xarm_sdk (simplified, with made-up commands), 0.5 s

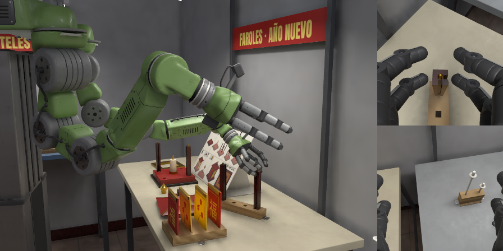R 545 -450 437, 86 0 -50, 0 -100 1, 126, tips 18 -74 147, 18 74 147, -18 74 147, -18 -74 147. L 718 69 192, 52 -56 -64, -73 -68 0, 29, tips 18 23 147, 18 -22 146, -18 -23 146, -18 23 147. Base. Camera 267 -1170 576, 15 98 -17, 99 -15 -2
right.set_servo_cartesian([545.4, -449.8, 437.4, 179.4, -59.9, 0.6])
right.set_gripper_position(850)
right.move_thumb(18.4, -73.8, 146.7)
right.move_index(18.4, 73.7, 146.7)
right.move_middle(-18.4, 73.7, 146.7)
right.move_ring(-18.4, -73.7, 146.7)
left.set_servo_cartesian([718.0, 69.3, 192.1, 179.8, -50.0, -47.2])
left.set_gripper_position(195)
left.move_thumb(18.4, 22.6, 146.7)
left.move_index(18.4, -22.4, 146.5)
left.move_middle(-18.4, -22.7, 146.4)
left.move_ring(-18.4, 22.9, 147.0)
base.move(0.0, 0.0, 0.0)

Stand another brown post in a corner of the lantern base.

right.set_servo_cartesian([545.0, -449.8, 437.6, 179.4, -59.9, 0.6])
right.move_index(18.4, 73.6, 146.7)
right.move_middle(-18.4, 73.6, 146.7)
left.set_servo_cartesian([719.5, 67.3, 186.2, 179.8, -49.9, -47.2])
left.set_gripper_position(142)
left.move_thumb(18.4, 17.6, 146.7)
left.move_index(18.4, -17.4, 146.5)
left.move_middle(-18.4, -18.7, 146.4)
left.move_ring(-18.4, 16.9, 147.0)
